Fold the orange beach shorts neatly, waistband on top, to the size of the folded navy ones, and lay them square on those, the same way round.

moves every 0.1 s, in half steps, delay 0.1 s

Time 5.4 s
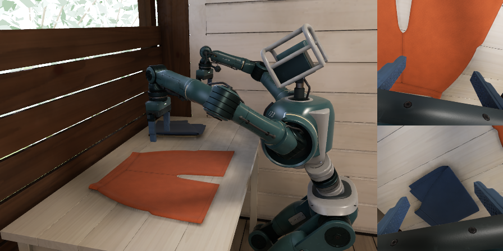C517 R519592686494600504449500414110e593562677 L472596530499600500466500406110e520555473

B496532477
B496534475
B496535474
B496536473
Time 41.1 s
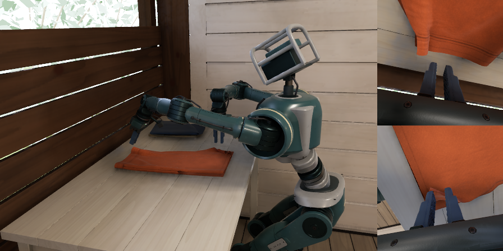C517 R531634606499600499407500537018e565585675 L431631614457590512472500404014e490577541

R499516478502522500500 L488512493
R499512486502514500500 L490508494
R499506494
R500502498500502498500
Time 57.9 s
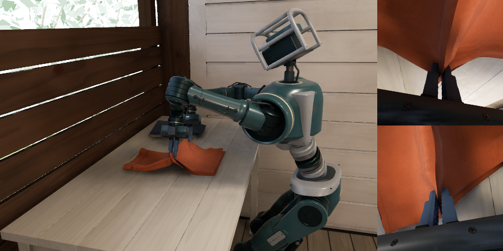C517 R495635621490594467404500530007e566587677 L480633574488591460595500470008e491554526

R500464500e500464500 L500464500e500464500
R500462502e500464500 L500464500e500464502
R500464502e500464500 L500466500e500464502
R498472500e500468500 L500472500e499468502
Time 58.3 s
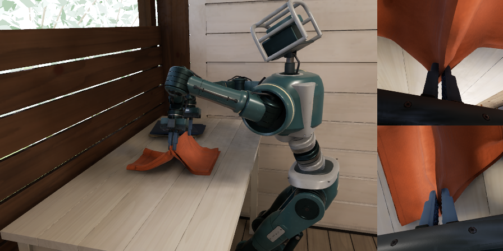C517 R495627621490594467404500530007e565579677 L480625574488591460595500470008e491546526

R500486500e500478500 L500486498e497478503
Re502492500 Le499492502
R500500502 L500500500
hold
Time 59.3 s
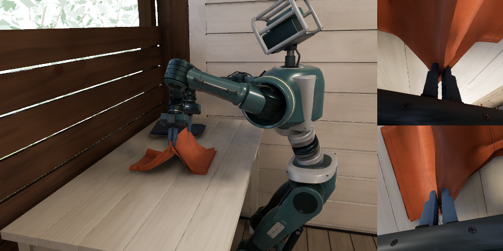C517 R495623621490594467404500530007e566575677 L480621574488591460595500470008e491541527

R500478500 L500480500
R502468500 L500470500
R501458498 L501460498
R500452500 L502454500
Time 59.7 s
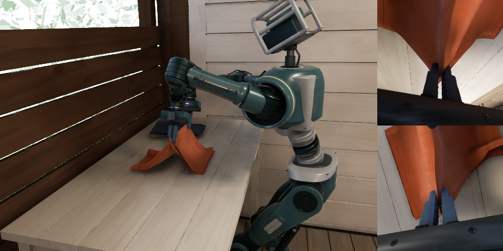C517 R495618621489594468405499531007e566572677 L480617574487590460595500469008e491539526

R500446500 L500448500
R500442500 L498444500
R502440500 L500440500
R502438500 L500438500
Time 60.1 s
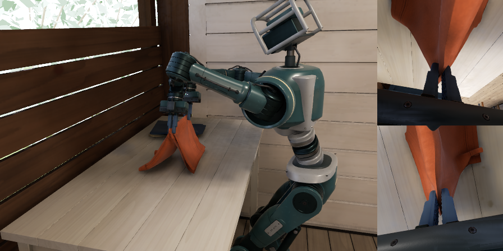C517 R495607621489594468405499531007e565567677 L480606574487591460595500469008e493535524

R498436500 L496436501500502500500
R497438503498504500500 L491438504500504502500
R495440505498508500500 L482442509499506504500e514474507
R493444506498510500500 L477446514497510505500e514474513
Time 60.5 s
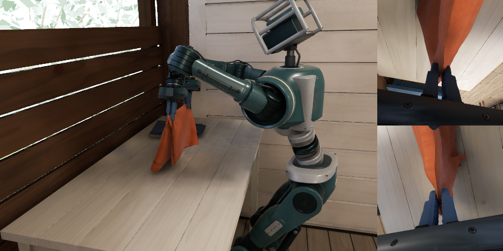C517 R495593621488594468405499533007e564560676 L479592574486591460595501468008e496530522

R490450509499512502500 L467450516498514507500
R486456510499516502500 L460456520500516508500
R483464513499520502500 L453464526500518510500
R481472513499522502500 L448472529501522512500
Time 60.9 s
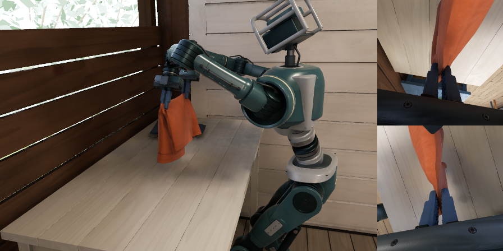C517 R492582623484593468409499542007e564554674 L472581578478590461591505459007e498526525

R479482514499524504500 L444484532501524512500
R477492514499524504500 L441494535501526512500
R475498515497526505500 L435498539501526514500
R472500513497528505500 L432498542503528514500
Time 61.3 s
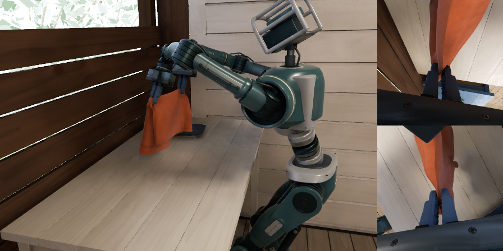C517 R488578626477593470418497557007e564552674 L460577585464587467582513444007e498526530

R470500514499530504500 L432500544506530515500
R468498512499530504500 L431500546506530515500e499510521
R468498512500530506500 L432500548506530515500
R468498512500530506500 L432498550508528515500
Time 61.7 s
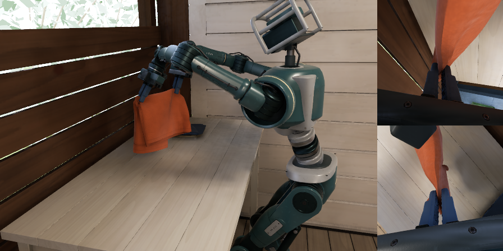C517 R481578628467591475432496574007e564551673 L445577595450584479566522428007e497529535

R465498509500530506500 L434500549507528513500
R463498507500530506500 L434500549507530513500
R465500507499530504500 L436500551509528512500
R465498507501528504500 L441500552511528512500
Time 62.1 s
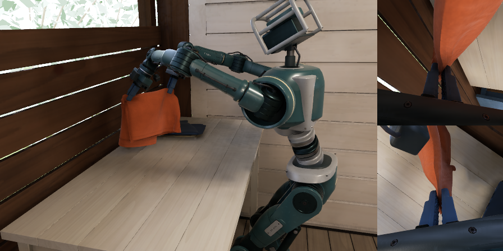C517 R473578631458589483451494587007e562550670 L430577606439579496547531417007e496534540

R465498507501528506500 L444500549511526512500
R466498504501526506500 L448500546511524510500
R468498504501524504500 L453500545510524508500
R468498506501522504500 L457498542510522508500
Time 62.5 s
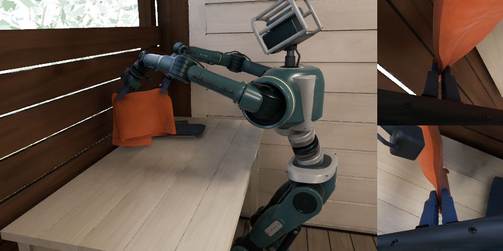C517 R465578632453588492471493595007e558548665 L418577617435574514528540413007e494541546

R472498503501520504500 L462498536508518508500
R476498502501518504500 L469498532508516506500
R480498501501514504500 L474498527507514504500
R484498502503512503500 L478498520505510503500
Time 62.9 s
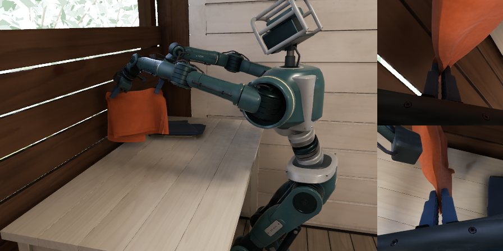C517 R459578633450587500486492599007e555547658 L410577626435570528513547413007e495547553

R488498501500508502500 L487500514503508503500
R492498502500504500500 L492500510
R498498499500502500500
R500498500 L499498502500502502500
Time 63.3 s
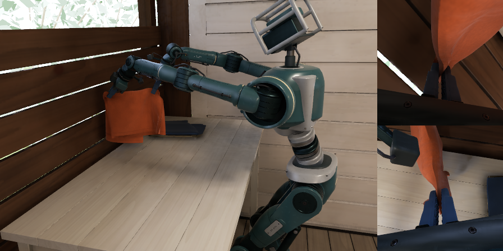C517 R456578633450586504492491599007e553547654 L406577629435568534507549413007e497551560

hold
hold
hold
hold
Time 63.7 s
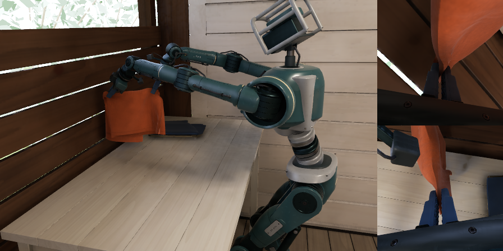C517 R455578633450586504493491599007e553547654 L406577629435568534506550413007e497551560

hold
hold
hold
hold
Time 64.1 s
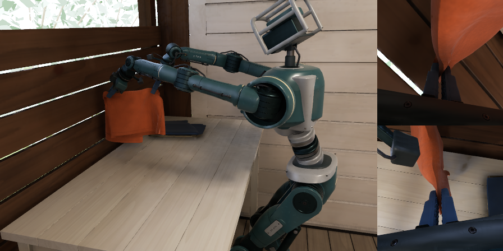C517 R455578633450586504493491599007e553547654 L406577629435568534506550413007e497551560

hold
hold
hold
hold
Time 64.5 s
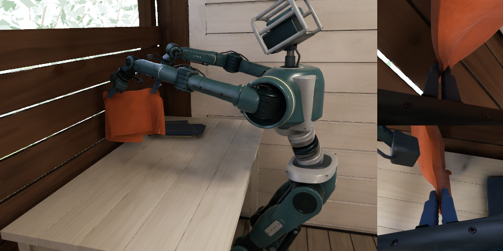C517 R455578633450586504493491599007e553547654 L406577629435568534506550413007e497551560

hold
hold
hold
hold
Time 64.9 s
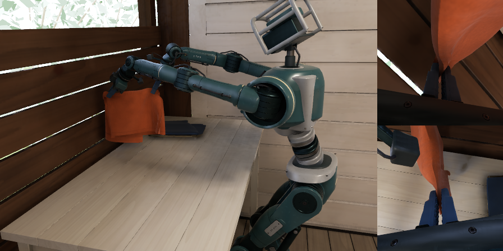C517 R455578633450586504493491599007e553547654 L406577629435568534506550413007e497551560

B501498499
B501495499
L500500502 B502491498
B503488497
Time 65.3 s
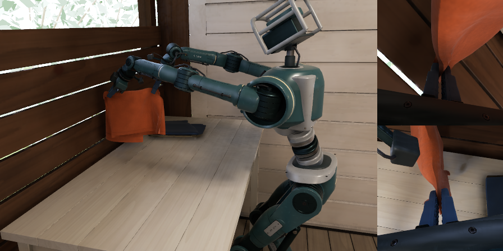C517 R456578635450586504493491599007e553547655 L407577631435568535506550413007e497551561

B504484495
B505481494
B506479494
B507476494
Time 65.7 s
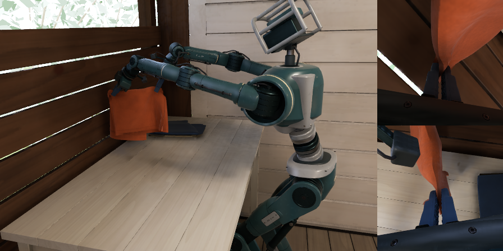C517 R459578644450586505494491599007e556547663 L410577641436568536505550413007e499551569

B507473493
B507471492
B508469491
B509467491
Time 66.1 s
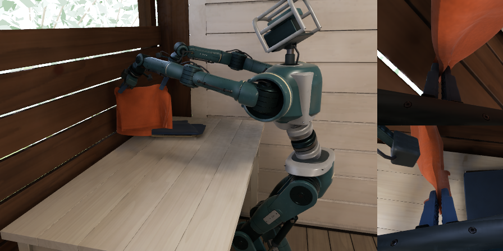C517 R464578660450586506497491600007e562547675 L415577658437568537503550413007e502551583

B509466491
B509465490
B510463489
B510462489
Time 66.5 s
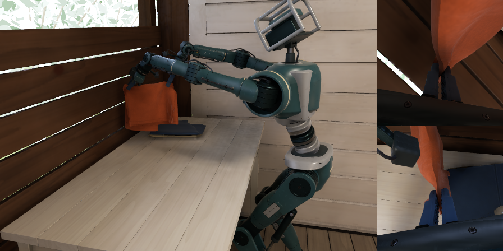C517 R471578679450586508500491600007e569547691 L422577679438568539500550413007e507551601

B510462490
B510462490
B510462490
B510462489
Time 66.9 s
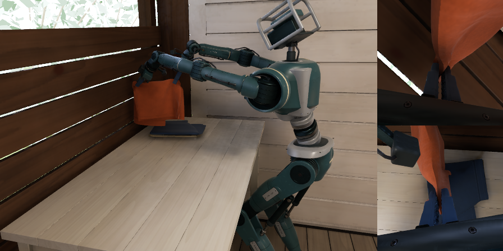C517 R480578700450586509503491600007e578547710 L431577702439568541497550413007e513551621

B510462489
B509464490
B509465491
B509467491
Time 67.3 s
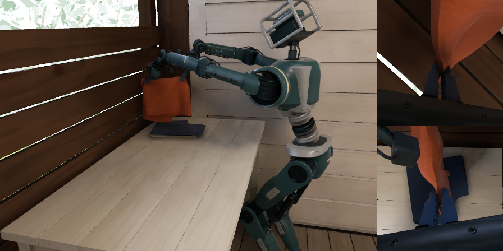C517 R489578721451586511506491599007e587547727 L440577724440568543494550413007e519551641

B509468491
B508471492
B507473492
B506475493
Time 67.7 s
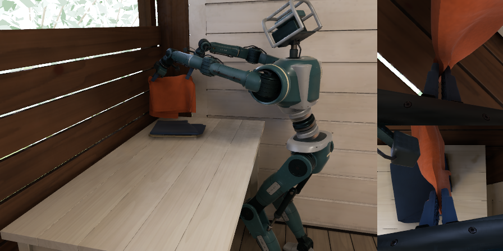C517 R497578738451586512509491599007e595547741 L448577742442568544492550413007e525551657

B506477494
B505481495
B504484495
B503487496
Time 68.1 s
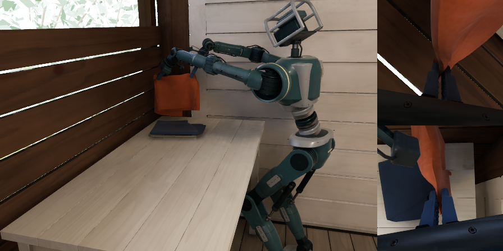C517 R503578749451586513511491599007e602547752 L454577754442568545491550414007e530551668

B503490497
B502493498
hold
hold
